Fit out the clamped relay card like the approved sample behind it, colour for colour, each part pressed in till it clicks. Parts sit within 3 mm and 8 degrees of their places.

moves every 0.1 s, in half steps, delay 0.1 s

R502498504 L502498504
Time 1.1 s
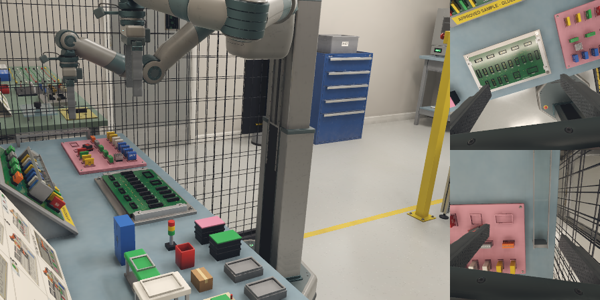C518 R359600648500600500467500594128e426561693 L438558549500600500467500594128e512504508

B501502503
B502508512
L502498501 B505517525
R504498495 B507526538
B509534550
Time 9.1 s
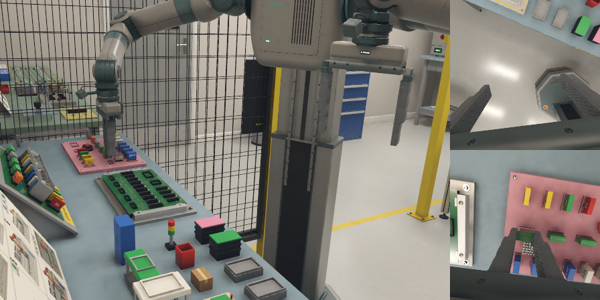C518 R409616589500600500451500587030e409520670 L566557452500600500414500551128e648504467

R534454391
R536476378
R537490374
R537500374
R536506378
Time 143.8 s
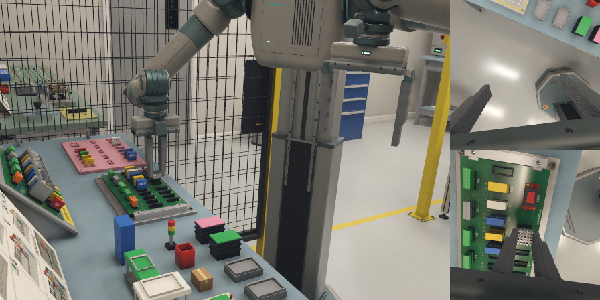C518 R454618543500600499587500548025e430570622 L566558451500600500414500551128e649504467

R499524504
R501530506500500500500
R500532507
R501532508
R500528507
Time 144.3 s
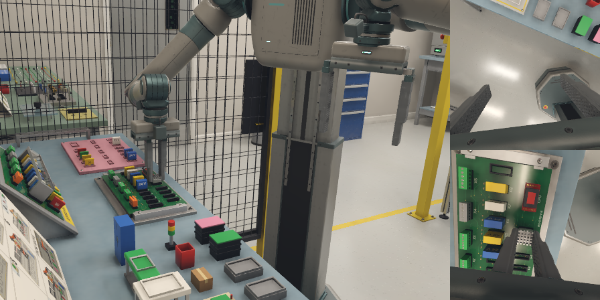C518 R454621543500600499587501548025e430571623 L566557452500600500414500551128e648504467

R501512506
R500498503
R502494501
hold
hold
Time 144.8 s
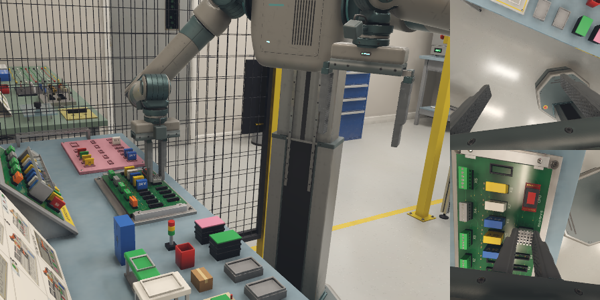C518 R454621543500600499587501549025e431571623 L566558451500600500414500551128e648504467

hold
hold
R500498503500500500500
hold
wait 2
R502498501500500500510
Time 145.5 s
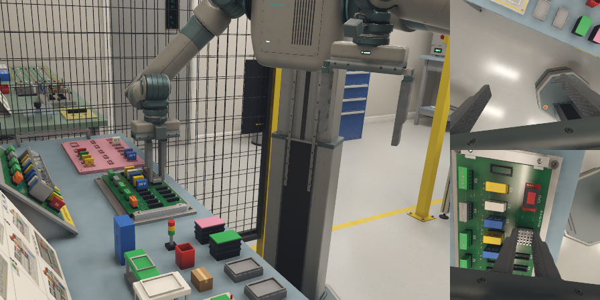C518 R454621543499600499587501548025e431571623 L566557451500600500414500551128e649504467

R502498501500500500508
R500496503
R496478509
R492452519501500498500
R477444545
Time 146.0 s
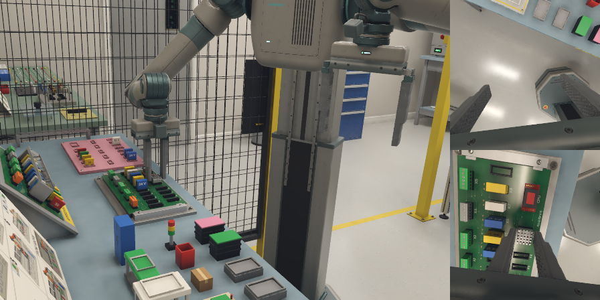C518 R453619543499600499587501548033e431571623 L566558451500600500414500551128e649504467

R461456578
R447476605
R441490615500500500506
R440496617
R440498617
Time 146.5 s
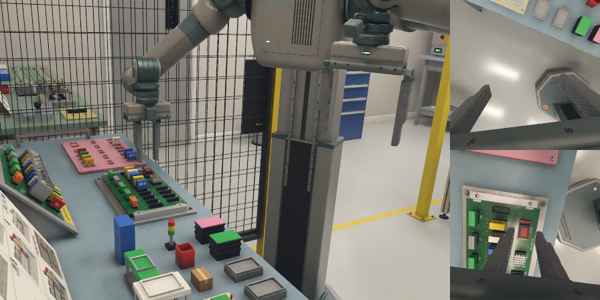C518 R444612561500600499587500548039e424563639 L566557451500600500414500551128e649504467

R441498615
R442500614e469388621
R444502612
R445506611
R453514592
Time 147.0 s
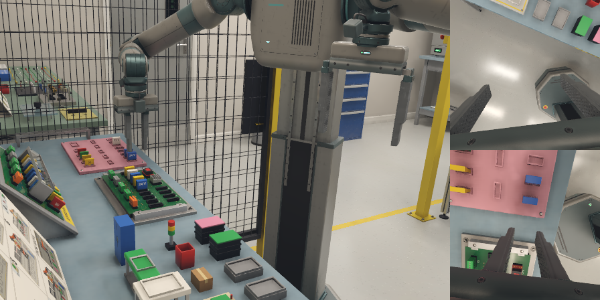C518 R431612586500600500587500549039e417541668 L566558451500600500414500551128e648504467

R465520569
R481518540
hold
hold
hold
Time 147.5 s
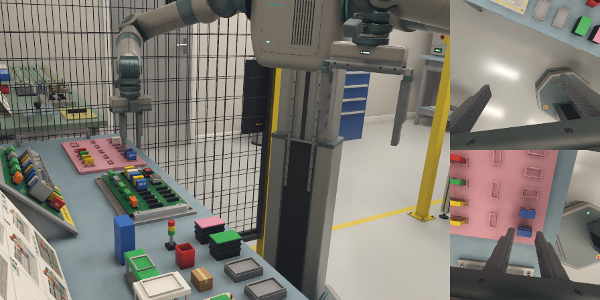C518 R425615597500600500587500549039e414523678 L566558451500600500414500551128e648504467

hold
R503518500
R503534500
R503542500
R502534501
R502522501
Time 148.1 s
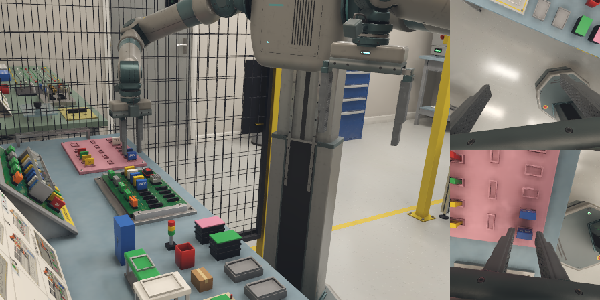C518 R425620597500600500587500549039e416528678 L566557451500600500414500551128e648504467

hold
R500502500
R500500500
R502500501500502500462
hold
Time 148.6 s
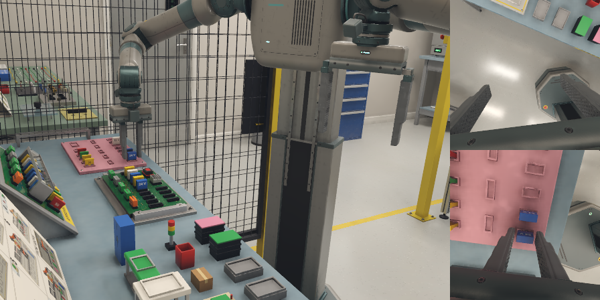C518 R425623597500600500587500549039e417530678 L566557451500600500414500551128e648504467

hold
hold
R502494501
R502470501
R504444495
R511426468
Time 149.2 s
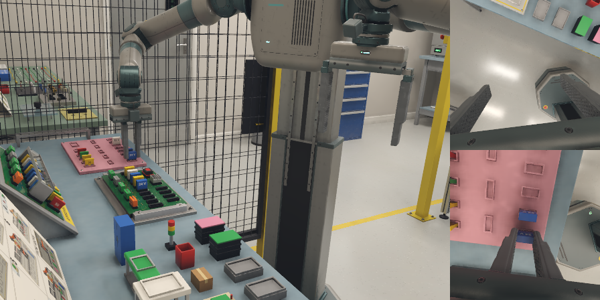C518 R425622597500600500588500548028e417530678 L566558451500600500414500551128e648504467

R524426436
R534446401
R540466383
R543484373
R543492373
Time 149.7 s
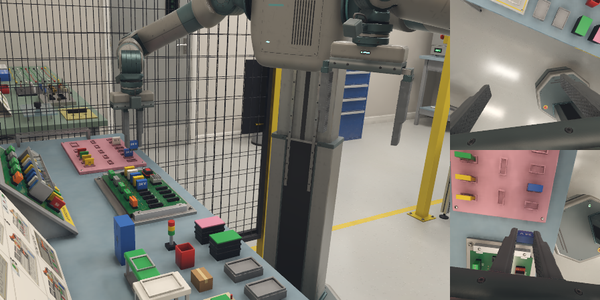C518 R430609583500600500588500548028e416541667 L566557452500600500414500551128e648504467

R544496374
R544498374499498502500
R544498374
R543498373
R541498374
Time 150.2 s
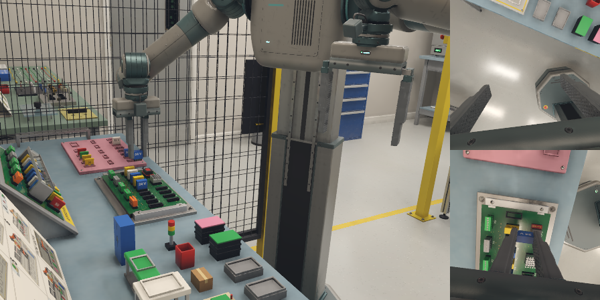C518 R439608555500600500587500548028e421561635 L566558451500600500414500551128e648504467

R541500374e534524361
R541510379e535516373
R538522389
R527538426
R515546462
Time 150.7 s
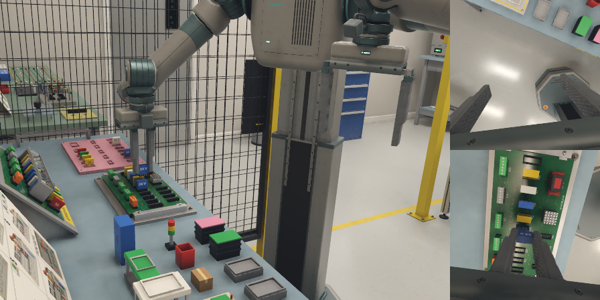C518 R448610528500600501587500548028e429567606 L566558451500600500414500551128e648504467

R503536492
hold
R499504504
hold
hold
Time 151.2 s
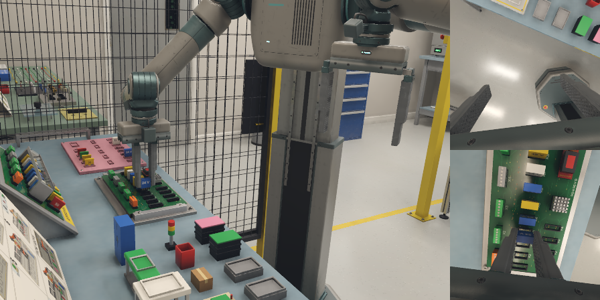C518 R450617523500600500587500548028e432569603 L566557451500600500414500551128e649504467

R500506500
R500512500
R500520503
R501524506
R500530507
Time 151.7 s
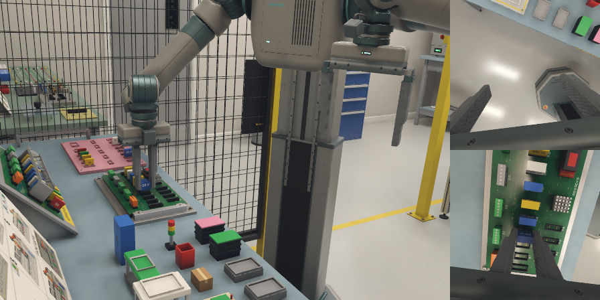C518 R450619522500600500587500549028e433570604 L566558451500600500414500551128e649504467

R500538510
R500534510
R501530508
R501514506
R500498503
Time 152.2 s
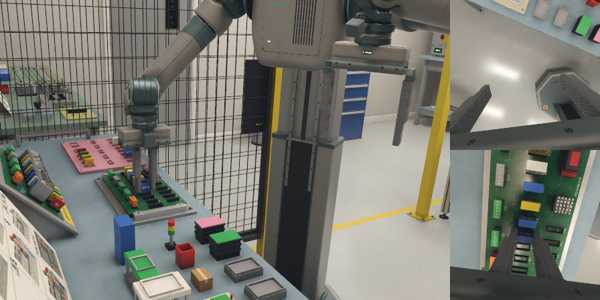C518 R450620522499600499587501549028e433570604 L567557452500600500414500551128e648504467

R502494501e495496489
Re494494491
hold
hold
hold
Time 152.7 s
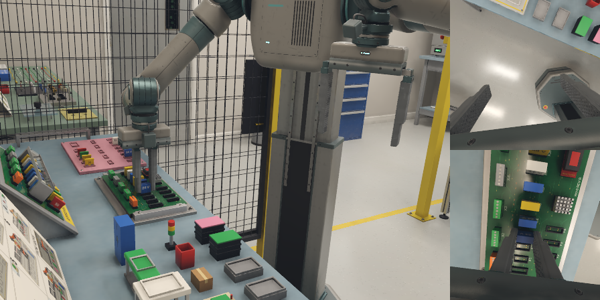C518 R450620522500600500587501549028e433570604 L566558451500600500414500551128e648504467

R500498503500500500500
hold
hold
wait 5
R500498503500500500510
R500498503500500500508
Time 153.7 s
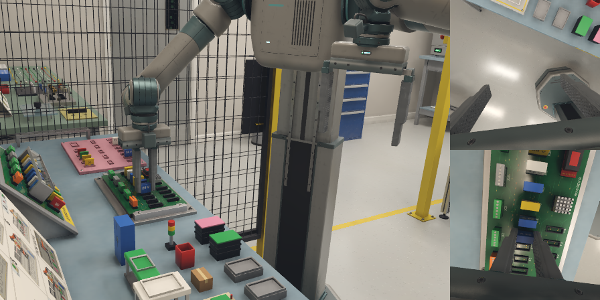C518 R450620522499600500587501549031e433570604 L566558451500600500414500551128e649504467

hold
R497482508
R494454515501502498500
R482444542
R469456581
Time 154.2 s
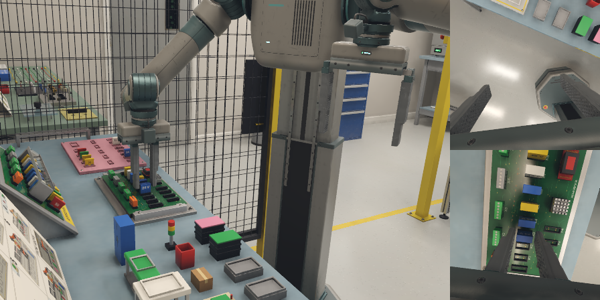C518 R449616524500600500588500548036e432570604 L566558451500600500414500551128e649504467

R455478613
R451492630500500500503e456472626
R448496630e458462630
R448500630e463452633
R449500628
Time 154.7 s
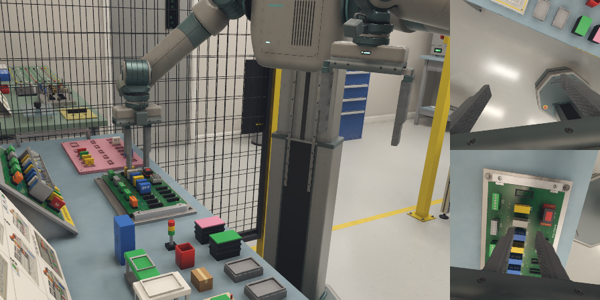C518 R439612548500600499588501548039e423565626 L566557452500600500414500551128e649504467

R449500628
R451498630
R451498630
R451500630
R449500628
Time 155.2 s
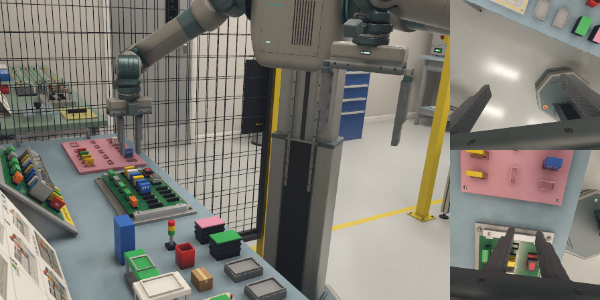C518 R428612575500600500588500548039e417549657 L566557451500600500414500551128e649504467

R452498621e476352598
R456498609e473342572
R461498598e468328541
R466498589e460312503
R469498581e454304464
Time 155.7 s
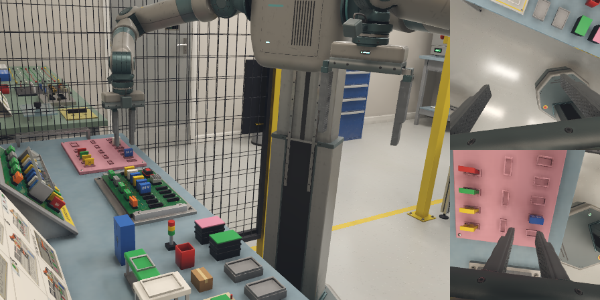C518 R418612600500600500588500548039e412517678 L566557452500600500414500551128e648504467

R472498576e464320444
R468496585
R461496602500500500500
R453496619
R453500626e509420484
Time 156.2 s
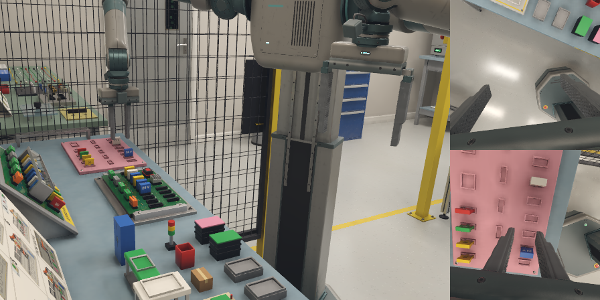C518 R410612618500600500588500548039e405478668 L566558451500600500414500551128e648504467

R457508614e508456496
R467518590e505488506
R481522558
R492514529
hold
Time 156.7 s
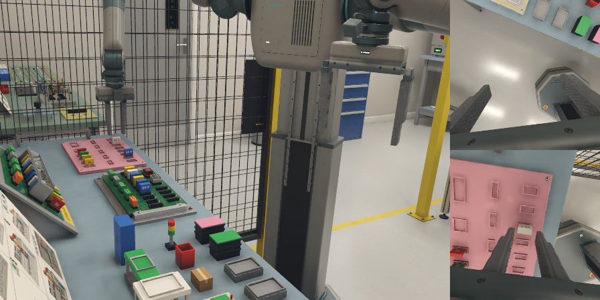C518 R402615639500600500588500548039e407467667 L566557452500600500414500551128e648504467

hold
R503498502
hold
R502508501
R502524497
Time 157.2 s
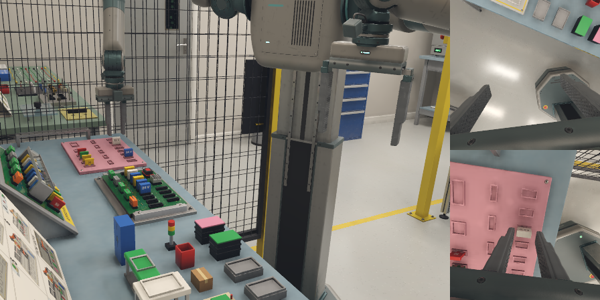C518 R402616639500600500588500548039e407468667 L566557451500600500414500551128e648504467

R502536497
R501536498
R502526501
R502516501
hold
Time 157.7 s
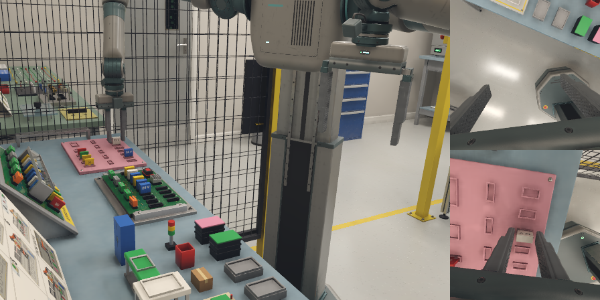C518 R402622639500600500588500548039e406475670 L566557452500600500414500551128e648504467

hold
R503498500
R503498500500498500461
hold
hold
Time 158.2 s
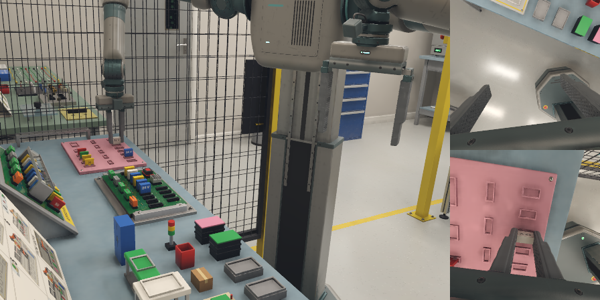C518 R402623639500600500587500549028e406477670 L566557451500600500414500551128e648504467

hold
R503494502
R503472502
R505446496
R515426469
R529424439e504444478
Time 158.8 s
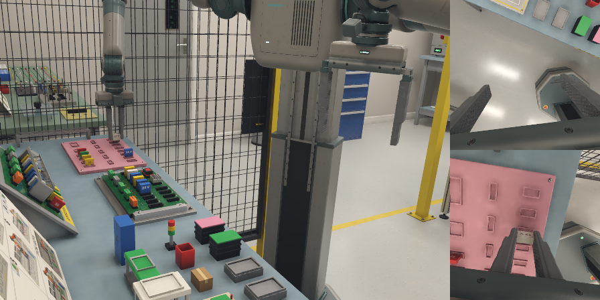C518 R402618638500600500587500549028e406473669 L566557452500600500414500551128e648504467

R541442409e500486490
R550464393e493526503
R553486383
R550496383
R547500391
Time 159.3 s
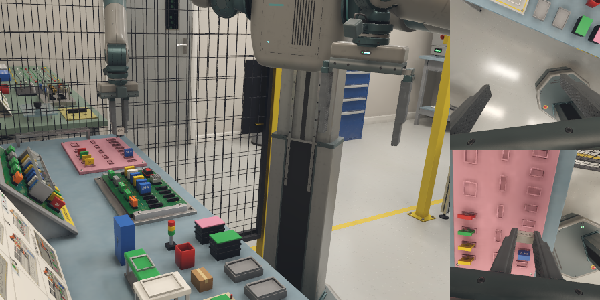C518 R411609617500600501587499549028e406471668 L566557451500600500414500551128e648504467

R542498404
R540496410e531710542
R538496409
R542498402
R546498392
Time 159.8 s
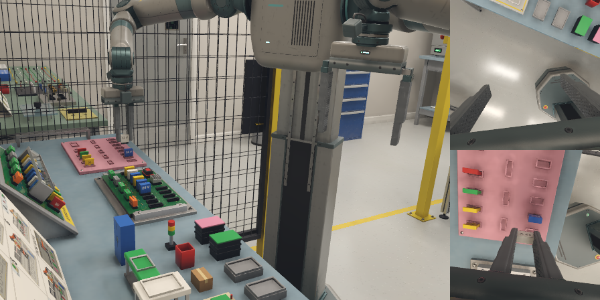C518 R420608596500600500587500549028e410510677 L566557452500600500414500551128e648504467

R549498385
R552498380
R552498380
R552498380e512588363
R551498382e514570362
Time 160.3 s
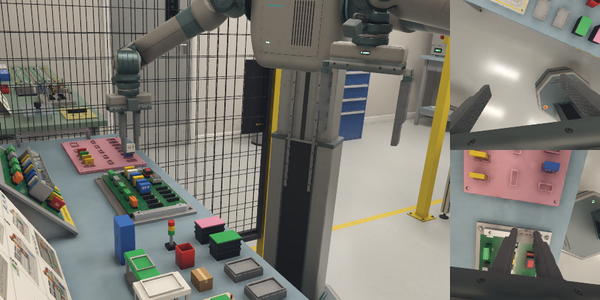C518 R430608570500600501587500549028e416547657 L566558451500600500414500551128e648504467

R551498382
R551498382
R551498382
R551496382
R551498382
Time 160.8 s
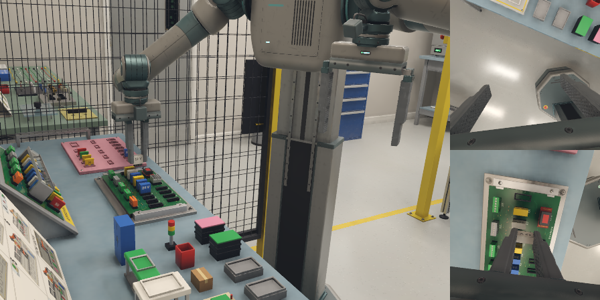C518 R441608544500600501587499549028e420561627 L566558451500600500414500551128e648504467

R551498382
R548510386e541514382
R545522397e541510399
R530538428e534510436
R517546463e524512473
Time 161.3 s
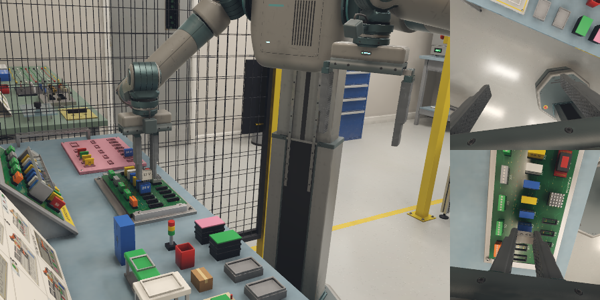C518 R452611519500600501587499549028e429566600 L566558451500600500414500551128e648504467

R504536491
R500520503497500500500
hold
hold
hold
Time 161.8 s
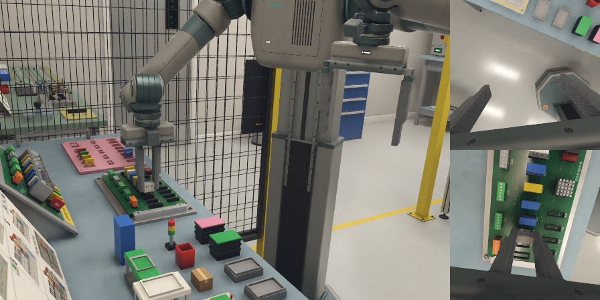C518 R453617516500600500587500549028e433568597 L566557451500600500414500551128e649504467

hold
hold
hold
R498498503
hold
hold
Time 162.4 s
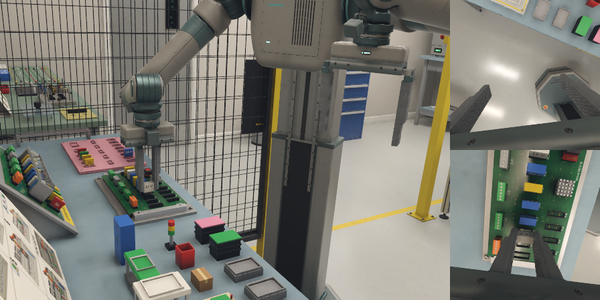C518 R453617516500600500587500549028e433568597 L566558451500600500414500551128e649504467

hold
R502504501
R503512502500502500500
R504520505
R501524506
R500530507498500499500
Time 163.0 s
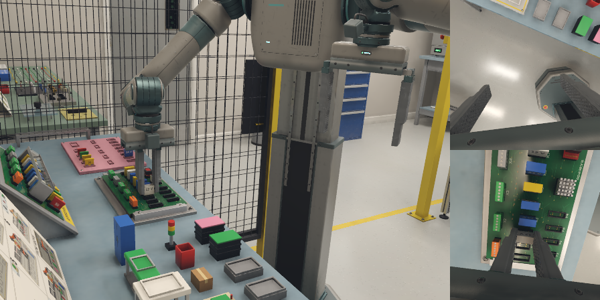C518 R453619516500600500588500548028e433568597 L566558451500600500414500551128e649504467

R500534510
R500536510
R500530510
R501514506
R500496503
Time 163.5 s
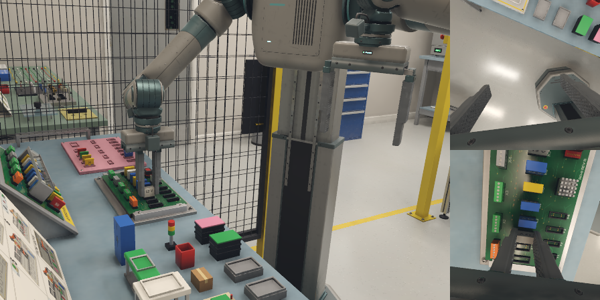C518 R453620516500600499588501548028e434569598 L567558452500600500414500551128e648504467

R500492503
hold
R500492503
hold
hold
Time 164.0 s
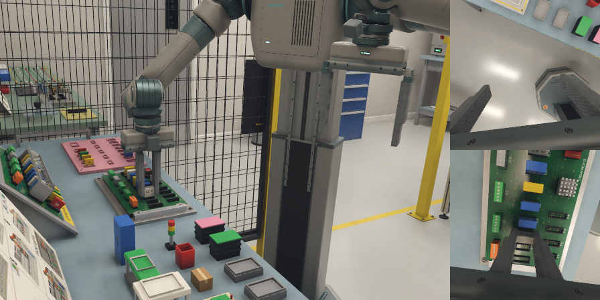C518 R453620516500600500588500548028e434569598 L566558451500600500414500551128e649504467

R500498503500500500500
hold
hold
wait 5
R500498503500500500510
R500498503500500500508
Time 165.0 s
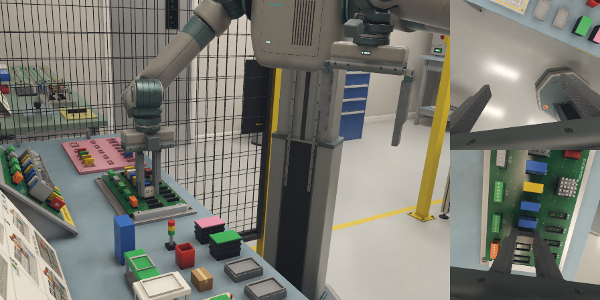C518 R453620516500600500588500548028e434569598 L566558451500600500414500551128e649504467

hold
R498482506
R496456512
R485444538
R473456574
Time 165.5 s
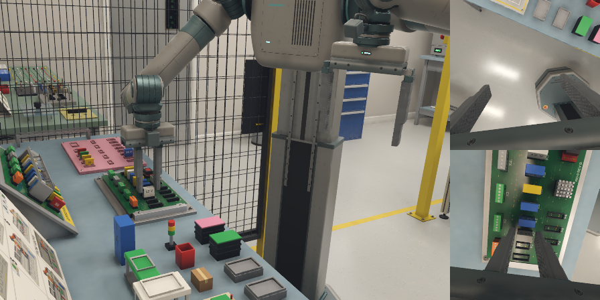C518 R452615518500600499588501548036e432568599 L566558451500600500414500551128e649504467

R463476606501500498500
R458490623501500498503e457482614
R456496626
R456500626
R456500622
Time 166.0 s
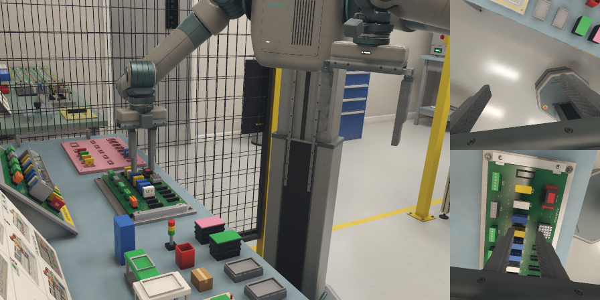C518 R444612540500600499588500548039e425565618 L566557451500600500414500551128e649504467

R456500622
R456500622
R457500624e471428629
R457498624
R457498624
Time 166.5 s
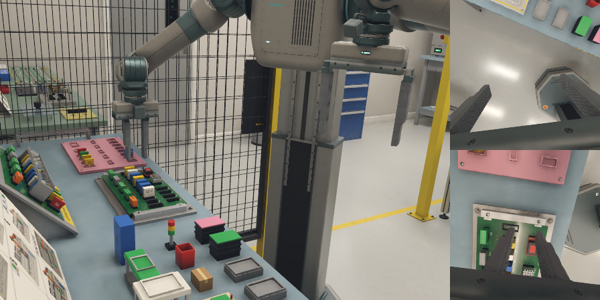C518 R434612569500600500588500548039e417551653 L566558451500600500414500551128e649504467

R458498623
R457500624
R458500623
R458504620
R465510600
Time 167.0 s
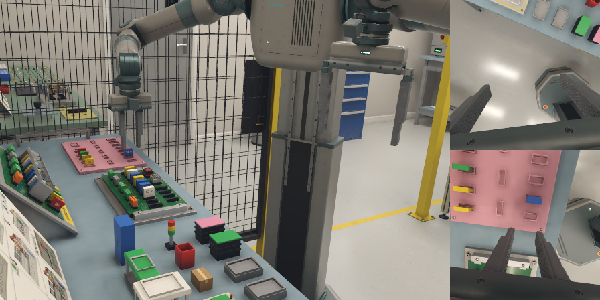C518 R425612593500600500588500548039e413528673 L566557452500600500414500551128e648504467

R474518577
R485518548
hold
hold
hold
